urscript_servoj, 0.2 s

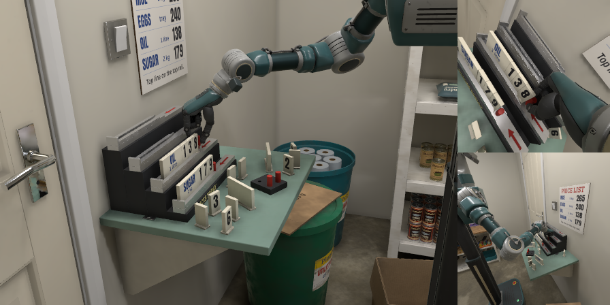R joints 29 38 -48 98 31 -53 22, 562 -105 917, 7 2 -100, 91 40 8, 4, tips 15 33 124, 17 58 125, 7 45 63, -10 43 56, -22 42 51. Torso joints 845. Base. Camera 128 951 1331, 29 -88 -37, -95 -30 -4
servoj([0.5069, 0.6649, -0.8299, 1.7117, 0.5413, -0.9184, 0.3888])
rq_move(246)
set_thumb([0.015, 0.033, 0.124])
set_index([0.017, 0.058, 0.125])
set_middle([0.007, 0.045, 0.063])
set_ring([-0.010, 0.043, 0.056])
set_little([-0.022, 0.042, 0.051])
set_torso([0.845])
set_base([0.000, 0.000, 0.0000])

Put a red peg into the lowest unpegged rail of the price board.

servoj([0.5140, 0.6274, -0.8378, 1.7084, 0.5081, -0.9415, 0.4071])
rq_move(255)
set_thumb([0.017, 0.044, 0.121])
set_index([0.018, 0.048, 0.122])
set_base([0.000, 0.000, -0.0003])
